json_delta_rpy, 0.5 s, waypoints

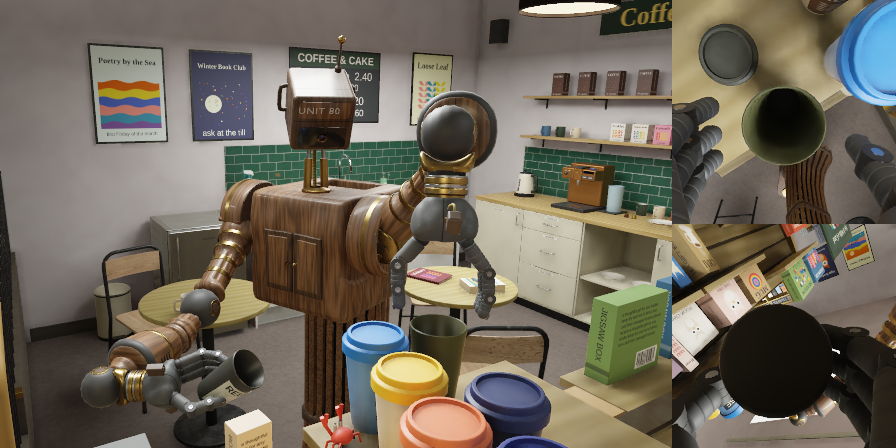R 562 148 1189, -56 83 6, -74 -53 41, 60, tips 0 -41 144, 23 31 146, 0 37 146, -23 33 147. L 550 583 1455, 14 7 -99, 44 -90 0, 96, tips 0 58 145, 23 -56 147, 0 -56 147, -23 -57 147. Camera 1221 856 1726, -81 -54 -22, -56 83 1

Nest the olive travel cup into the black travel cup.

{"right": {"position": {"x": -0.4, "y": -0.4, "z": 0.3}, "grip": 0.36, "thumb": {"thumb_x": 0.0, "thumb_y": 25.1, "thumb_z": -5.4}, "index": {"index_x": 0.0, "index_y": -13.9, "index_z": -3.0}, "middle": {"middle_x": 0.0, "middle_y": -13.9, "middle_z": -2.0}, "ring": {"ring_x": 0.0, "ring_y": -13.8, "ring_z": -3.3}}, "left": {"position": {"x": 0.1, "y": 0.3, "z": -29.0}, "rotation": {"roll": -0.1, "pitch": 0.0, "yaw": 0.0}, "grip": 0.71, "thumb": {"thumb_x": 0.0, "thumb_y": -1.4, "thumb_z": 0.0}, "index": {"index_x": 0.0, "index_y": -0.4, "index_z": -0.1}, "middle": {"middle_x": 0.0, "middle_y": 1.4, "middle_z": 0.0}, "ring": {"ring_x": 0.0, "ring_y": 0.5, "ring_z": -1.1}}}
